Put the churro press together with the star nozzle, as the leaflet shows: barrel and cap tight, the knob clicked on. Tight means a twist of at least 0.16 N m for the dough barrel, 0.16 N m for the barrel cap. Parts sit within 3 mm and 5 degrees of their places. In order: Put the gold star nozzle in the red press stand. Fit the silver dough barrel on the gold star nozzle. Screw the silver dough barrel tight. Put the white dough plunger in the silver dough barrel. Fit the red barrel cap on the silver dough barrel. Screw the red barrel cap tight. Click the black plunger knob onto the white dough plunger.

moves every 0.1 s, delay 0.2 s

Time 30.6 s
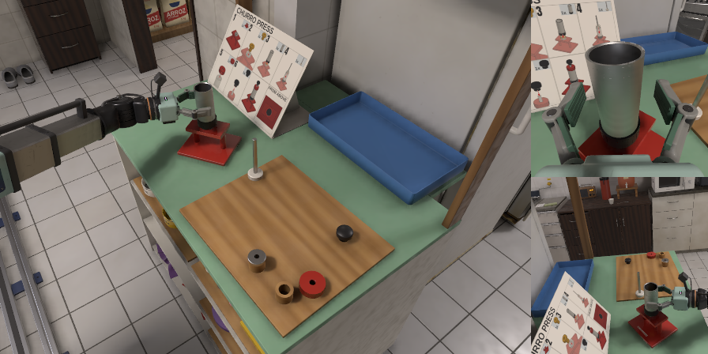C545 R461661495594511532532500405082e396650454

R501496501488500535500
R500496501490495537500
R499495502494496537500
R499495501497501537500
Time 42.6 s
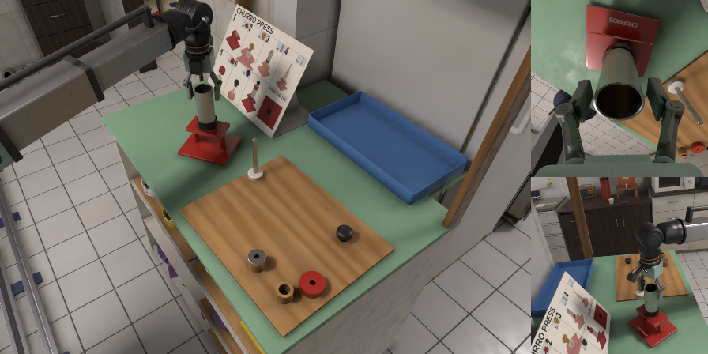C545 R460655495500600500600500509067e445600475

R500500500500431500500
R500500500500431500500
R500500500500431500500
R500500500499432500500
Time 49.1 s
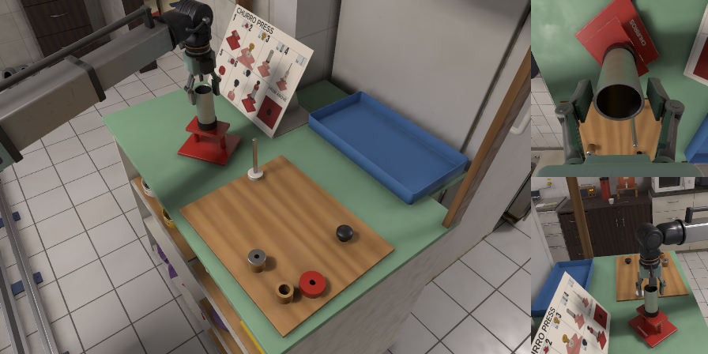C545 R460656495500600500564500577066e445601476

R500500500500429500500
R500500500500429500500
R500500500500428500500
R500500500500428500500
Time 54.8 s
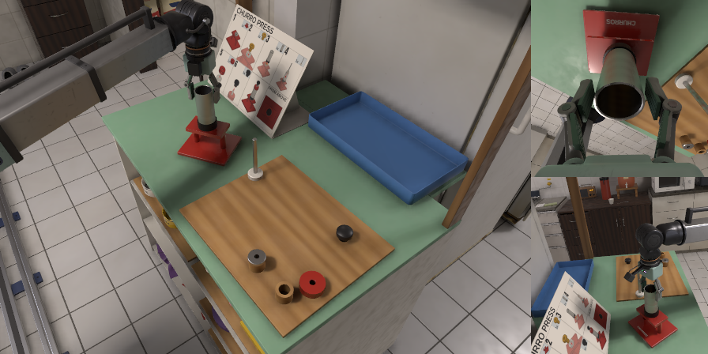C545 R460656495500600500597500476073e445601475

R500495500
R501488500
R502475498
R505466495501501499473
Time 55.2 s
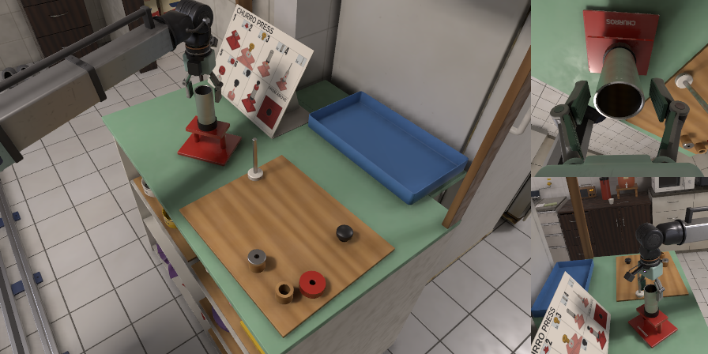C545 R461655495500600500597500475073e445600475

R516466484507505496500
R528473472515509493500
R539484461520512490500
R545492456523513489500
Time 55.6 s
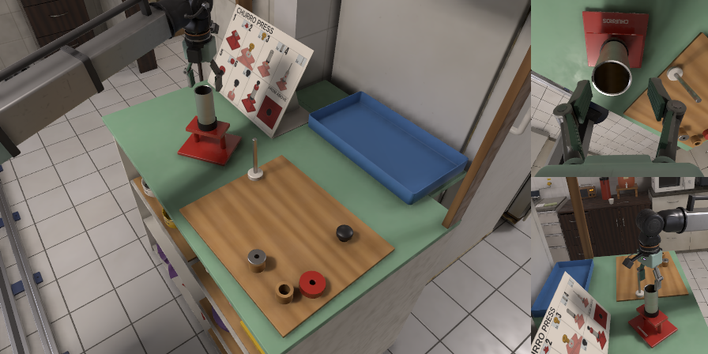C545 R464645492503600505596499472060e446592473

R546501455523514488500
R547508455524514488500
R545515456523514488500
R542519459522513489500
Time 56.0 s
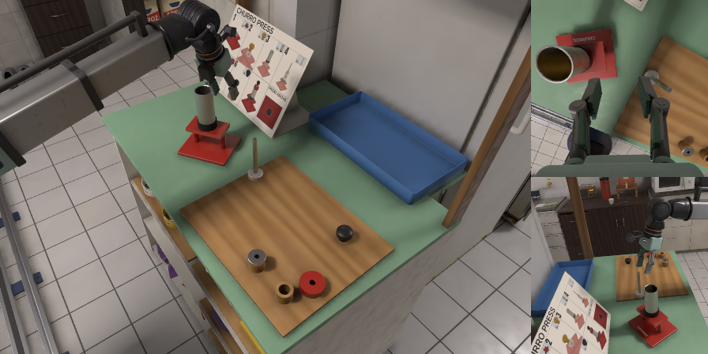C545 R479642477518594530590497456046e451592447

R535522466519511490500
R527521474516509492500
R517519484
R509516491
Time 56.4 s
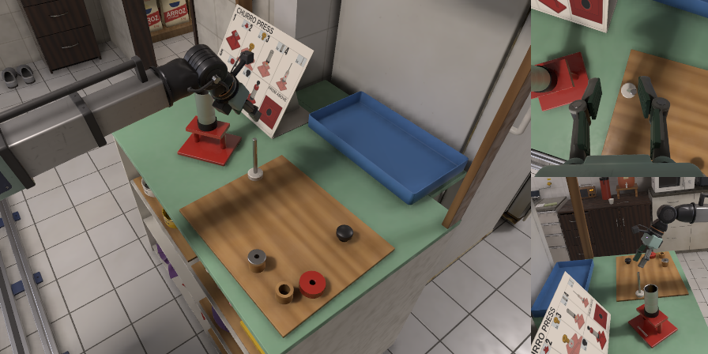C545 R495650463536579550581499442046e454606420

R504510497501501499500
R501505499
hold
hold
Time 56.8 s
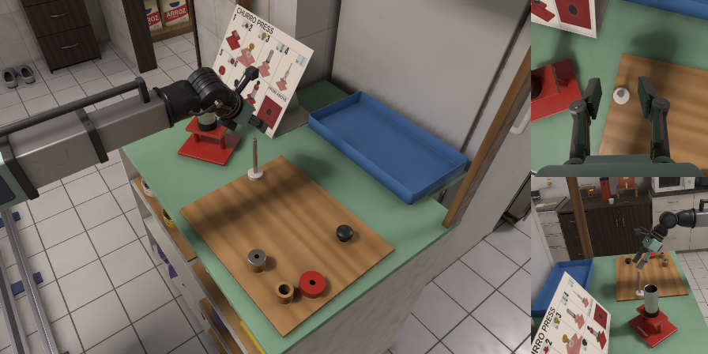C545 R497654460539576552580500440046e454611417

hold
R500505500
R500510500
R500520500
R500527500
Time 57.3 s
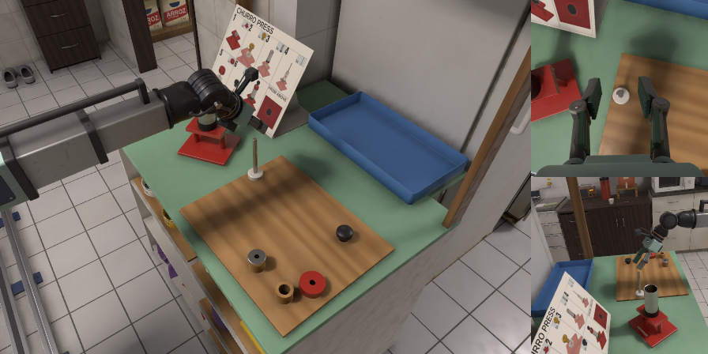C545 R497655460539576552580500440046e454612417

R500530500
R500530500
R500523500
R500517500
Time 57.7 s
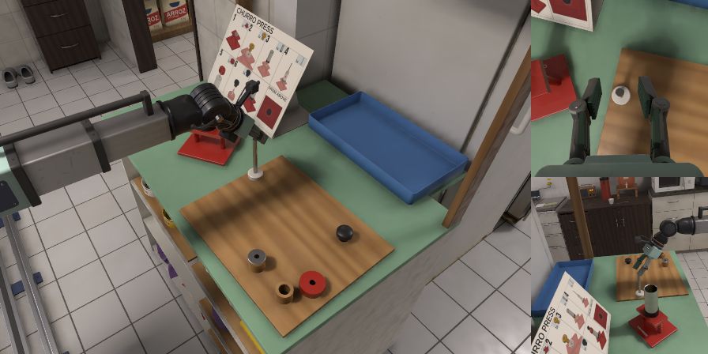C545 R497665460539576552580500440046e454621417

hold
hold
R500501500
R500501500500500500460
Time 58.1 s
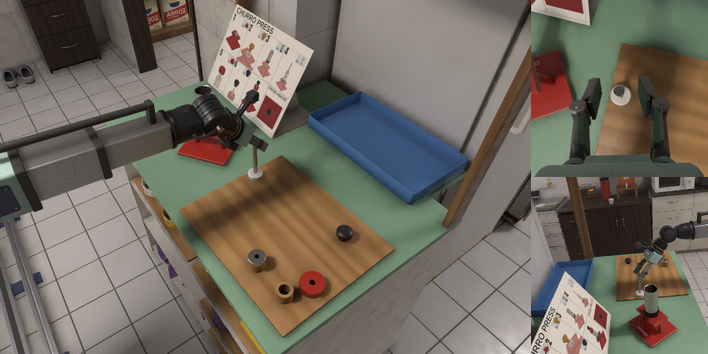C545 R497669460539576552580500440046e454625417

R500501500500500500460
R500500500500500500460
R500500499500500500460
R500500499500500500477
hold
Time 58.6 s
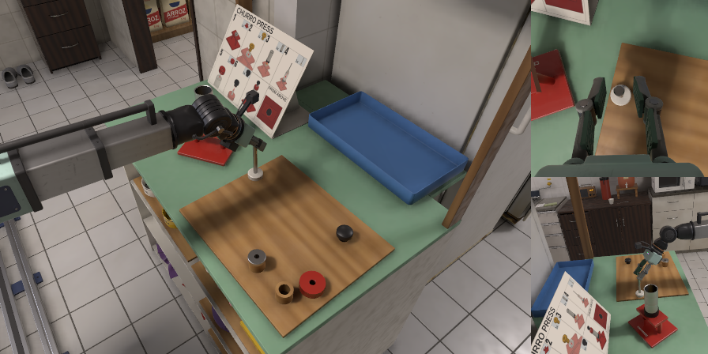C545 R497670460539576552580500440023e454625417

R500500500
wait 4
R500494500
R500487500
R497474503500499500500
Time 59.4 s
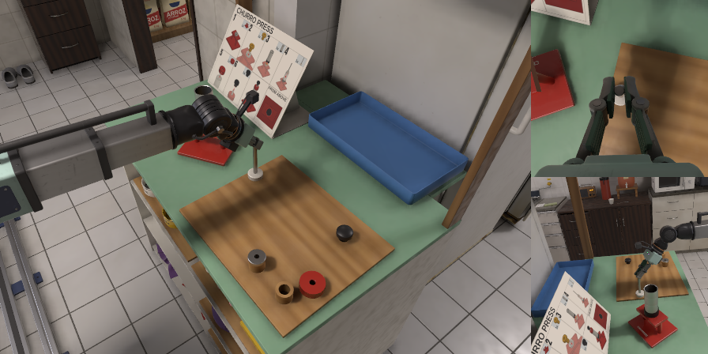C545 R497669460539576552580500440011e454625416

R494462506500498500500
R485452514500496500500
R478448521500494500500
R472446527500493500500
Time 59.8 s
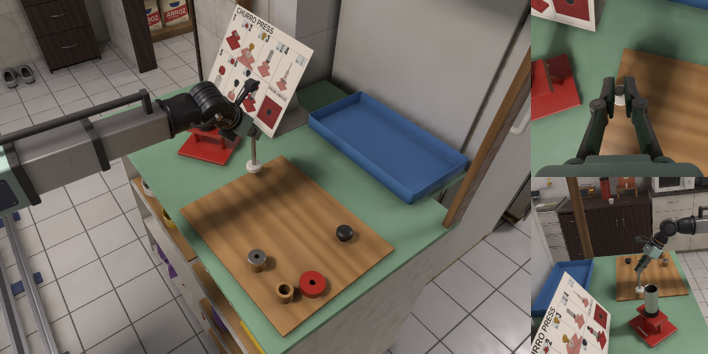C545 R495658462538576552581500442011e453614418

R471446528501492500500
R470445528501492500500
R470446528501491499500
R470446529500491499500
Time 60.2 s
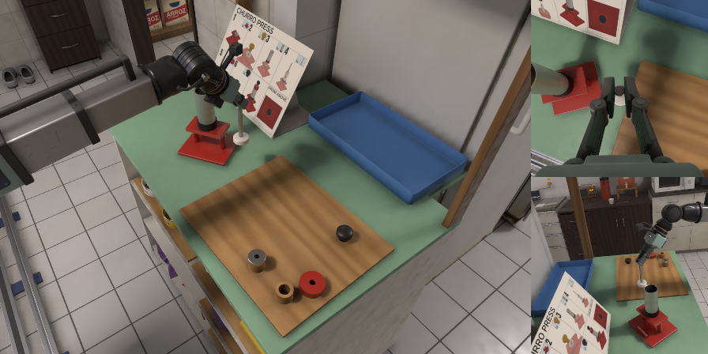C545 R485639472533576556586500449011e447598424

R471447529500492500500
R472455528501493500500
R473466526501494500500
R478481521
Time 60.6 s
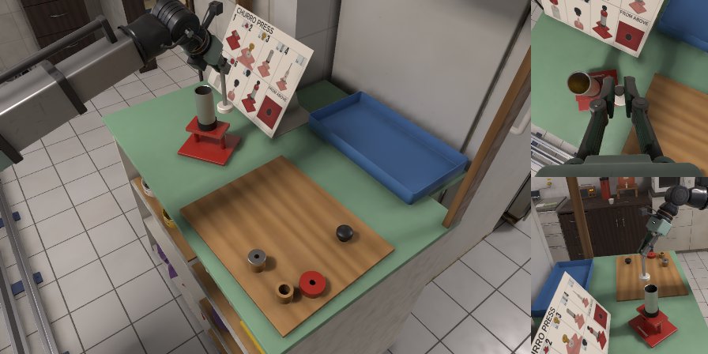C545 R474620482528576558591500458011e441582432

R484491515
R491498508
hold
hold
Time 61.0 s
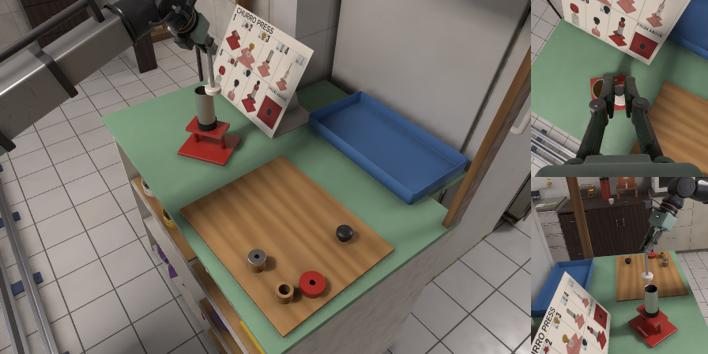C545 R468615488526576560592500461011e436578437

R500500500
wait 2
R496501503
R492502508
R485504514
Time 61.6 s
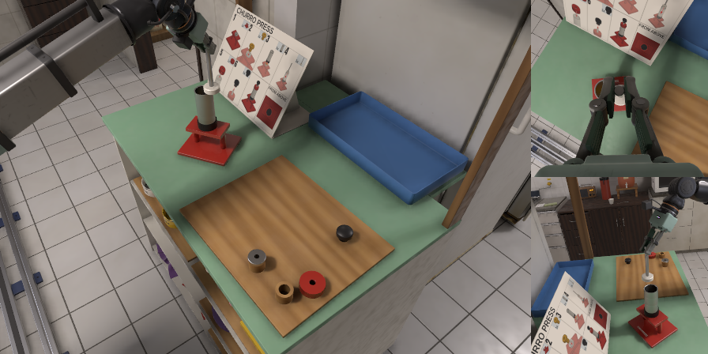C545 R468615488526576560592500461011e436578437

R481505518
R483507516
R489509510
R495512504
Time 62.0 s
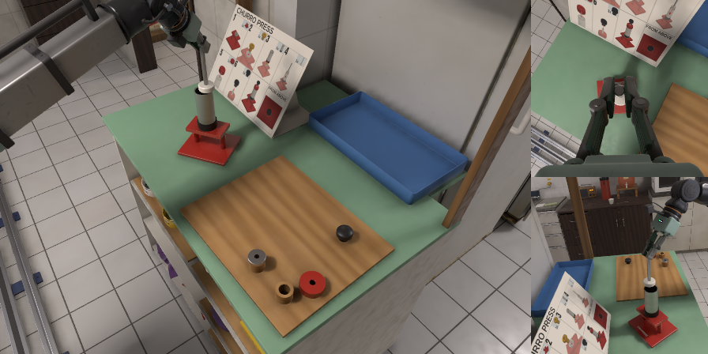C545 R462617493526576560592500461011e432580440

R498516501
R499525500
R500534500
R500541500
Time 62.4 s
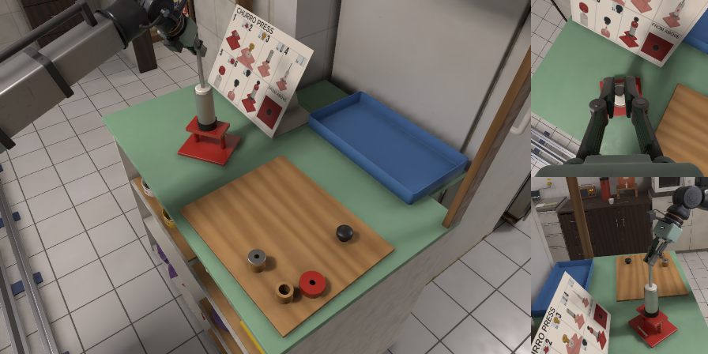C545 R460623495526576560592500461011e430585442

R500543500
R500540499
R500535499
R500525499
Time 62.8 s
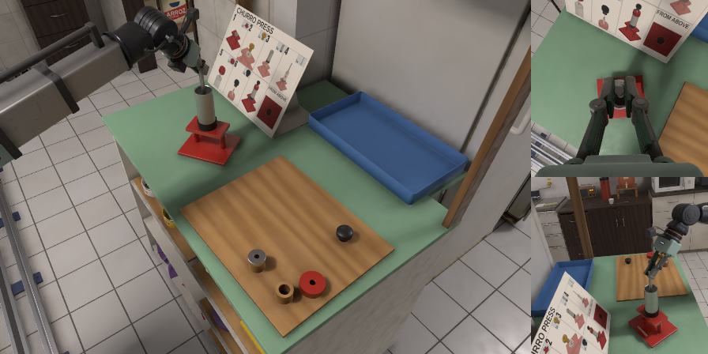C545 R460636495526576560592500461011e429595442

R500517500
R500509500
hold
hold
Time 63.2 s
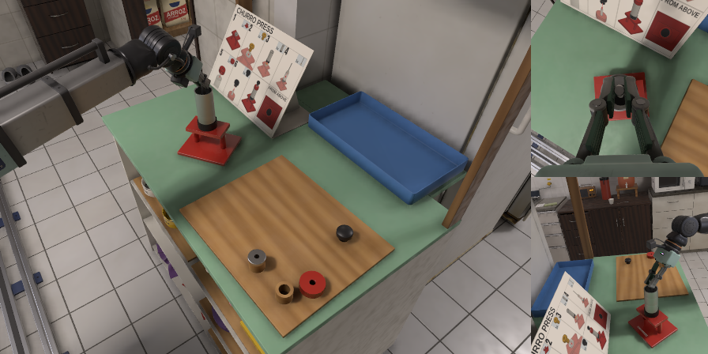C545 R461645495526576560592500461011e429604442

R500501500500500501529
hold
hold
hold
hold
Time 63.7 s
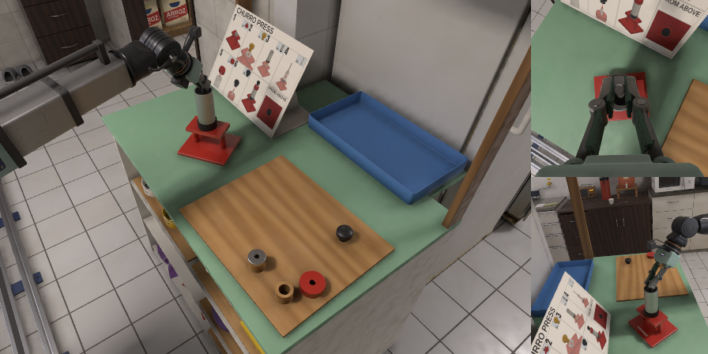C545 R460645495525576560592500461019e430604442

hold
R500497500
R500492500
R501483497
R504472493499500500500
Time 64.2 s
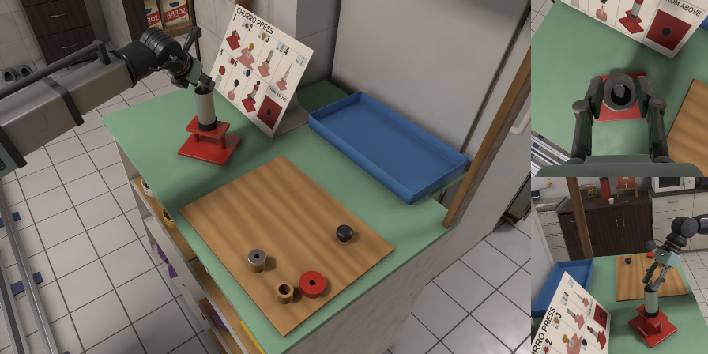C545 R460645495525576560592500461040e430603442

R509475484496495495540
R516488473490485488540
R522506461484476481540
R528516451481471479540
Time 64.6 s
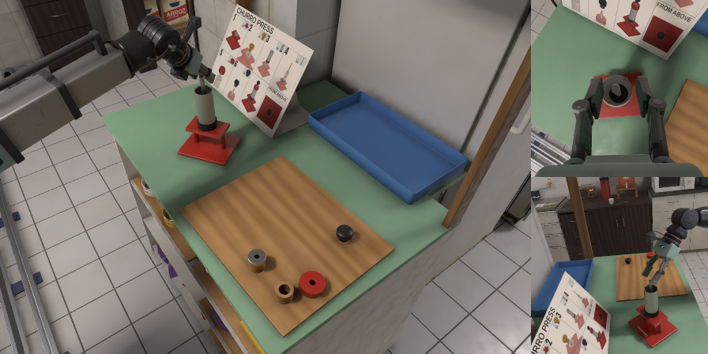C545 R462637491526577559593496464040e432596439

R531520446480470479531
R532521444479469480500
R533522444479469482500
R533521443479468483500
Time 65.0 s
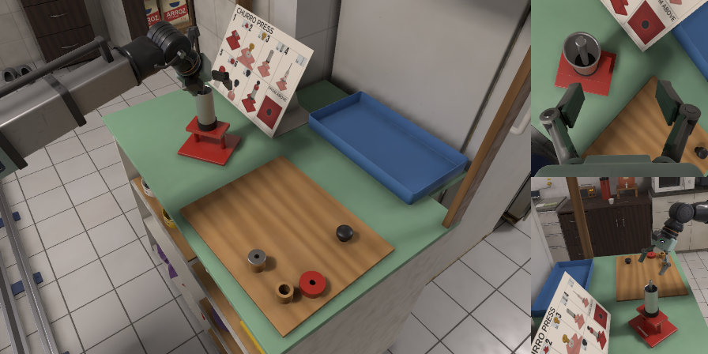C545 R472642474527582550595468501087e440599428

R532521443479467485500
R532521443479467486500
R532521444479466488500
R532522443480466490500
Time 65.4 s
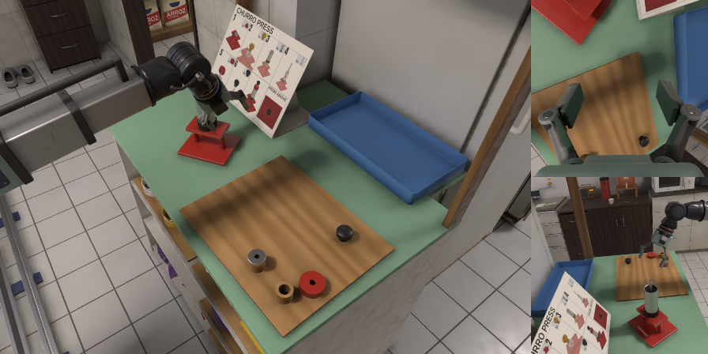C545 R482649457527587541581456540087e447601419

R532521443481465491500
R532521443481465493500
R532521443481465494500
R532521444482464496500
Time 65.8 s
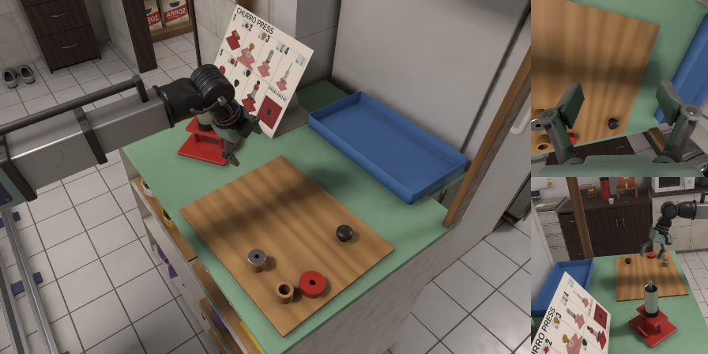C545 R495657434524593529545463582087e462606404

R532521444483463497500
R532521444484463498500
R532521444485463500500
R532521443486462501500
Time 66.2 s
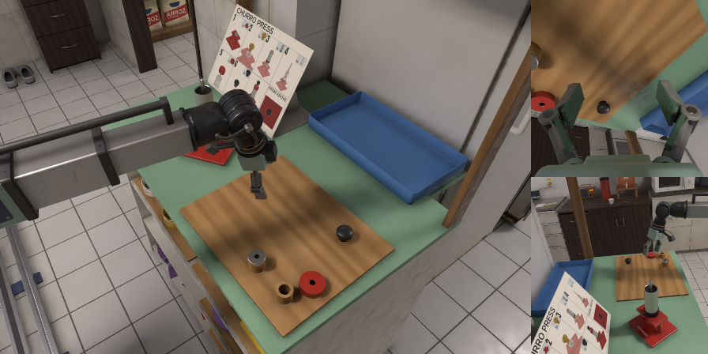C545 R505664417519596519508479597087e472610396

R532521443487462503500
R532521443489462504500
R531520445490462505500
R530520447492463505500
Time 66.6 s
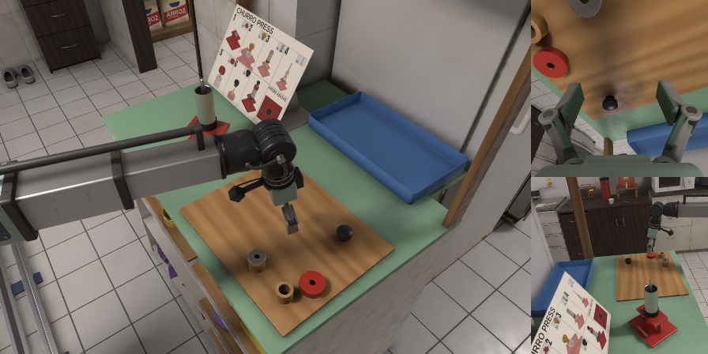C545 R518672394511599509458497591087e490616380

R525518454493467505500
R520517464495474504500
R513516476496482503500
R508516487
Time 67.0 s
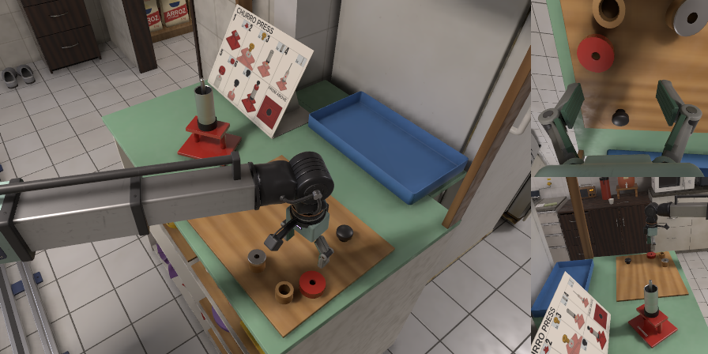C545 R527678378503600503426500568087e501621371

R504512494
R501507497
R500502499500500500500
hold
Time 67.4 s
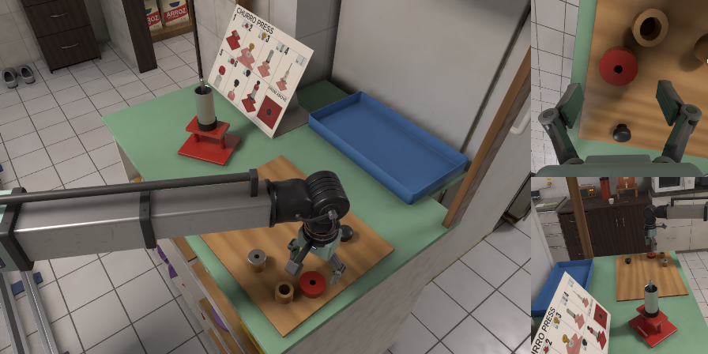C545 R531684371500600500417500555087e507626367

hold
R500504500
R500509500
R500518500
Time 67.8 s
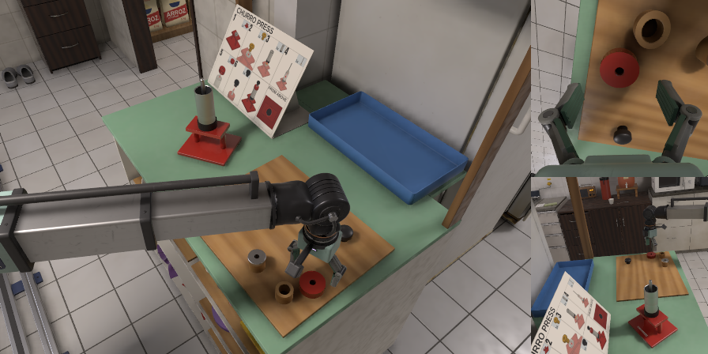C545 R531685371500600500417500555087e507626367

R500524500
R500527500
R500526500
R500521500
